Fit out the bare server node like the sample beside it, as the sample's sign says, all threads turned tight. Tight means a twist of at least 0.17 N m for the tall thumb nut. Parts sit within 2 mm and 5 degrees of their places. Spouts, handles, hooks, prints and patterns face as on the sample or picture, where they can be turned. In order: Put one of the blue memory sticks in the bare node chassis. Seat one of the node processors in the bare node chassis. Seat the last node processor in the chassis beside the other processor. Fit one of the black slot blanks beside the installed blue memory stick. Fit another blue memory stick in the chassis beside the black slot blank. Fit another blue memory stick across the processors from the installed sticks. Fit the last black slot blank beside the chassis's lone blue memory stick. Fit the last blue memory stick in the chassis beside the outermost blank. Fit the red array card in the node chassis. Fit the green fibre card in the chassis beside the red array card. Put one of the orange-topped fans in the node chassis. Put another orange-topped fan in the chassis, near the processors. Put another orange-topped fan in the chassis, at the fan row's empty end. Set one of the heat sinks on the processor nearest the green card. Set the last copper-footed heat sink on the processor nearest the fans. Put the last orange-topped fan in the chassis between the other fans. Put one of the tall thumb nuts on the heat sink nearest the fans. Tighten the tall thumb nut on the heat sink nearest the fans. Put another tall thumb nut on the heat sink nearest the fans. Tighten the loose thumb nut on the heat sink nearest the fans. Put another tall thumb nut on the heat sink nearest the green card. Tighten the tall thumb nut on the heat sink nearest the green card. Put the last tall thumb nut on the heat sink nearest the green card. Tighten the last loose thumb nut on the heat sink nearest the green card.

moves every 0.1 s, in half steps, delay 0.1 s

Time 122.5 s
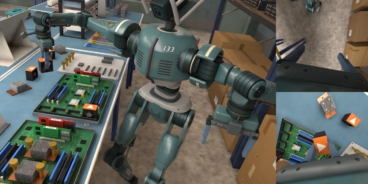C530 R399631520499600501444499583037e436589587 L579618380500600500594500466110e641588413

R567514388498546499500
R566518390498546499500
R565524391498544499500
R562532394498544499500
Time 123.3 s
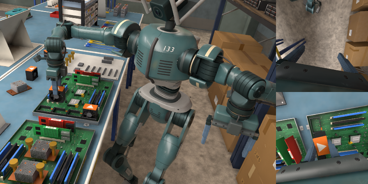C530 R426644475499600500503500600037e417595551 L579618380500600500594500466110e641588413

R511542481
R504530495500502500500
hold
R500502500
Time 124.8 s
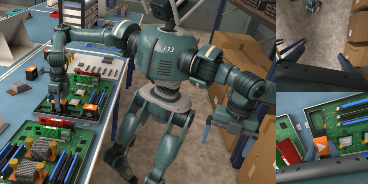C530 R429656471500600499509501600037e416599546 L579618380500600500594500466110e641588413

R500508500
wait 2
R500514500
R500520500
R500526500
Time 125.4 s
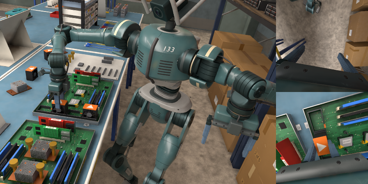C530 R429657471499600500509501600037e416599546 L580618380500600500594500466110e641588413

R500532500
R498534499
R497534500
hold
hold
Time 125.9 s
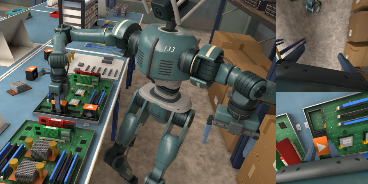C530 R429657471499600500509501600037e416599545 L580618380500600500594500466110e641588413

R497526500
R497516500
R497504500
R497494500
R497492500
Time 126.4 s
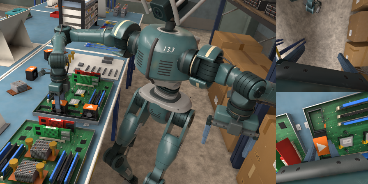C530 R429657471499600500509501600037e416600546 L579619380500600500594500466110e641588413

hold
hold
hold
R497492500498500499513
hold
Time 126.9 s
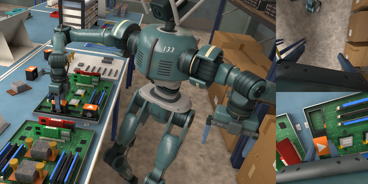C530 R429657471499600500509501600037e416599546 L579618380500600500594500466110e641588413

hold
hold
R501496498501500498500
R501486498
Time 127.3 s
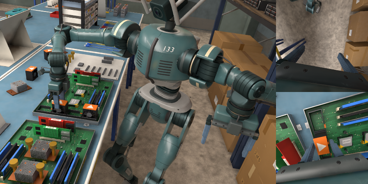C530 R429656471500600499509501600050e416599546 L579618380500600500594500466110e641588413

R495470506500496500500
R485456517500490500500
R470450538500480500504
R450452562500466500500
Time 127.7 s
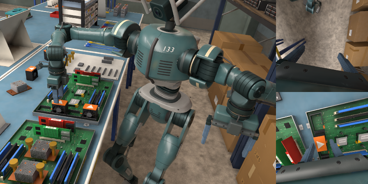C530 R425647475500600499501501600050e417596551 L579618380500600500594500466110e641588413

R435460582500454500500
R428468591500450500500
R426476595500448500500
R425484596499446502500
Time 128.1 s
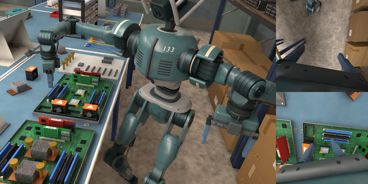C530 R410640495501600499465501594054e423592569 L579618380500600500594500466110e641588413

R424490598499444502500
R422494597502444501500
R422498597502446501500
R422502599500446503500e526496536
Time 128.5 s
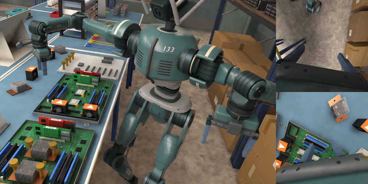C530 R393638516501600500431501572054e431589581 L579618380500600500594500466110e641588413

R422506599500444503500e523500527
R422512597502444501500e514502518
R424520593502446501500
R430528590500450503500
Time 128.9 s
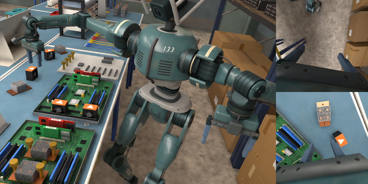C530 R378640535501600500410501543054e434589585 L579618380500600500594500466110e641588413

R442536576500458503500
R454542556502468501500
R472542532502480501500
R488532513502490501500
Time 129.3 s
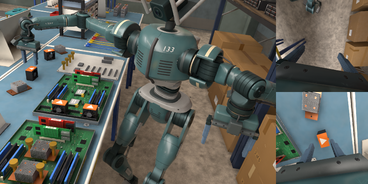C530 R367648550500600500401500516054e434589585 L579618380500600500594500466110e641588413

R498520503
hold
hold
hold
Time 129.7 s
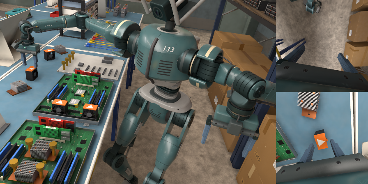C530 R366652551500600501401500513054e433589584 L579618380500600500594500466110e641588413

hold
R503508500499498502500
R504516501
R503520502
R502524501
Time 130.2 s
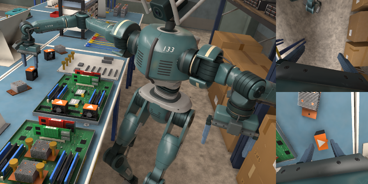C530 R366654551499600500401499513054e434589584 L579618380500600500594500466110e641588413

R503526500
R500522500
R498516499
R500512500500498500460
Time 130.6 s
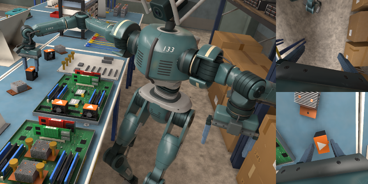C530 R367659551499600500401499513054e433589584 L579618380500600500594500466110e641588413

R500506500500498500460
R500500500500500500460
R500500500500500500460
R500500500500500500490
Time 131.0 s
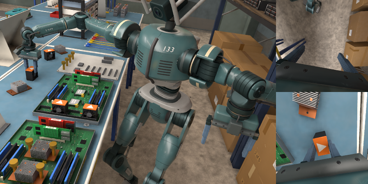C530 R367660551499600500401499512038e433589584 L579618380500600500594500466110e641588413

R500500500500500500490
R500498500500500500490
R500490500
R502476497500502500500
R510460483500510500500
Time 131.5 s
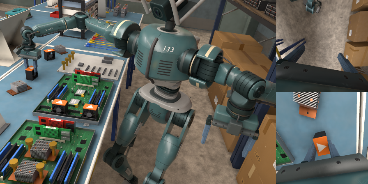C530 R367659551499600500401499512037e433589584 L579618380500600500594500466110e641588413

R519448464498520499500
R534444440498534499500
R546448417500546500500
R555456401500554500500
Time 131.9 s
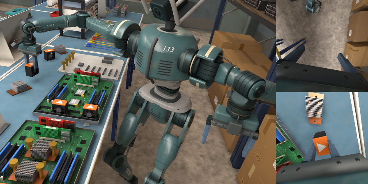C530 R372648541499600500405499531037e434588585 L579618380500600500594500466110e641588413

R559466395500560497500
R562476392500562497500
R563484390500562497500
R563490390498564499500
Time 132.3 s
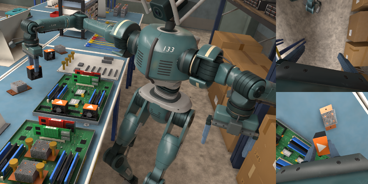C530 R385641518499600500428500569037e431589580 L579618380500600500594500466110e641588413

R563496390498564499500
R563502390501564498500
R562508392501564498500e461512425
R559520395498562499500e468510422
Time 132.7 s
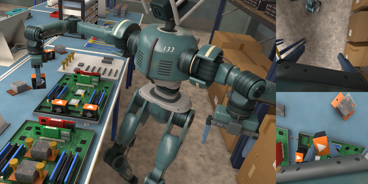C530 R399640494500600500468500595037e423592568 L579618380500600500594500466110e641588413

R555528404498556499500e474510424
R544538426500544500500
R528542448500530500500
R513538475498516499500
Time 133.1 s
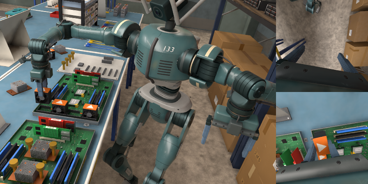C530 R410647475500600500504500600037e417595551 L579618380500600500594500466110e641588413

R505528494
hold
R500504500500500500500
R500500500
